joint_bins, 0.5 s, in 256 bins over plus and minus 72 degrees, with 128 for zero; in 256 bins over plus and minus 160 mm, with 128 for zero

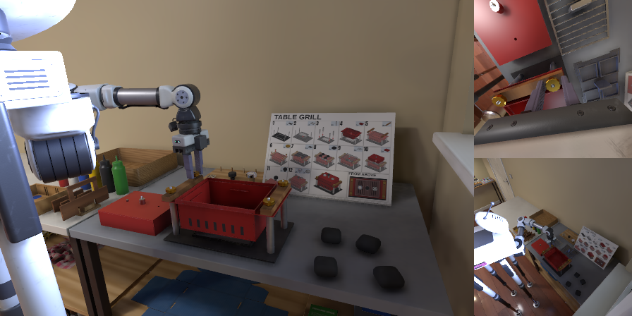R joints -72 102 82 133 76 87 20, 586 23 146, 0 0 -100, 99 15 0, 33. Torso joints 618. Base. Camera 34 -621 423, 73 63 -28, 64 -77 -6

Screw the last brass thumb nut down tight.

127 139 132 128 122 117 31 76 128 128 128 128
